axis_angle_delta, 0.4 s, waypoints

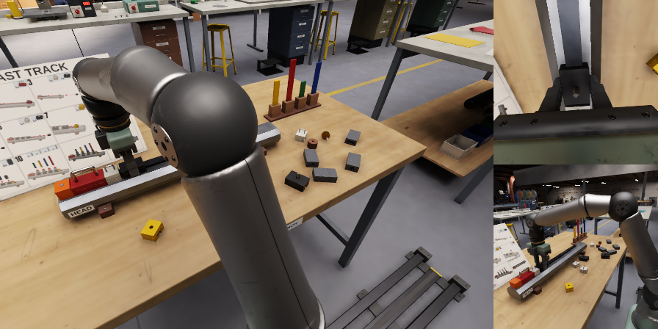R 548 134 927, 0 1 -100, -100 -2 0, 38. Base. Head -30 41. Camera 6 108 1330, 66 -37 -66, -49 -87 0

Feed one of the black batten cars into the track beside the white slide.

position: -0.1 0.3 0.0; rotation: -0.63 0.77 0.14 0.4; gripper: 2.8
